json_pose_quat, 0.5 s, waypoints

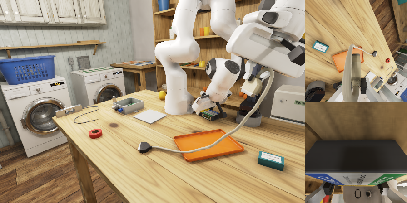R 31 -200 29, -17 -47 -86, 94 -34 0, 80. L 320 61 281, 28 -30 -91, 62 -67 41, 15. Camera 811 155 383, -69 -65 -33, -67 74 -7
{"right": {"position": [0.031, -0.200, 0.029], "rotation": [0.148, 0.790, 0.555, -0.215], "gripper": 0.080}, "left": {"position": [0.320, 0.061, 0.281], "rotation": [0.195, 0.910, 0.359, 0.078], "gripper": 0.015}}

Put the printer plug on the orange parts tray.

{"right": {"position": [0.048, -0.196, 0.053], "rotation": [0.146, 0.798, 0.547, -0.209]}, "left": {"gripper": 0.000}}
